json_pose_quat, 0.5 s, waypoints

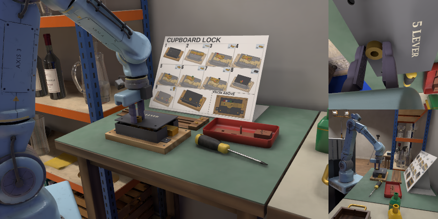R 407 106 79, 0 0 -100, 88 48 0, 23. Base. Camera 124 -684 375, 40 86 -32, 90 -44 -7
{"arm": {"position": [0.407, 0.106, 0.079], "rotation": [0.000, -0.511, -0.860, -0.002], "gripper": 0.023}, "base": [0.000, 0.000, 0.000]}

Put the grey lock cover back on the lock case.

{"arm": {"position": [0.407, 0.107, 0.075], "rotation": [0.000, -0.511, -0.860, -0.001], "gripper": 0.000}}
